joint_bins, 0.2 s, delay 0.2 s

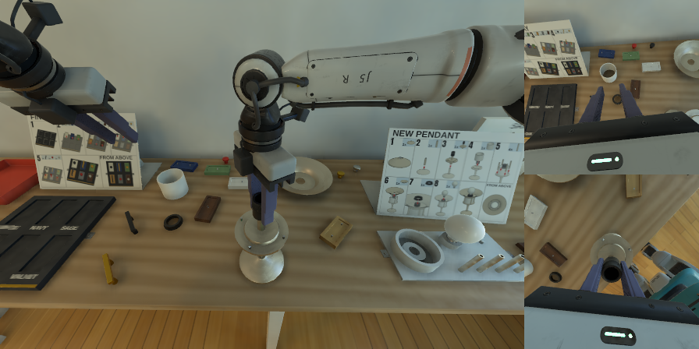R joints 114 12 -101 91 -66 84 136, 423 1 221, 0 0 -100, -87 -50 0, 39. L joints 132 61 -108 110 -93 80 53, 533 312 341, 57 5 -82, 9 -100 0, 37. Torso joints 398. Base. Head 0 39. Camera 155 0 538, 78 0 -63, 0 -100 0

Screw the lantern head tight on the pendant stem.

129 128 127 128 129 127 142 0 128 128 128 128 128 128 128 74 128 128 128 128 128 128
